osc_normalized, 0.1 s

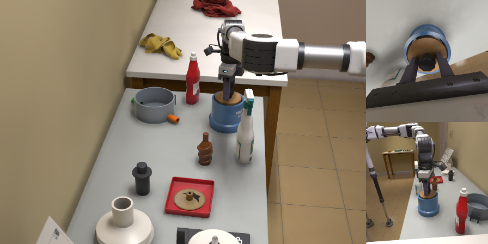R 714 -271 121, 0 1 -100, -13 -99 -1, 42. Base. Camera 514 1242 989, 19 -82 -54, -97 -24 1

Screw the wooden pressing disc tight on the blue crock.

[0.000, 0.000, 0.000, 0.000, 0.000, 0.004, 0.96, 0.000, 0.000, 0.000]
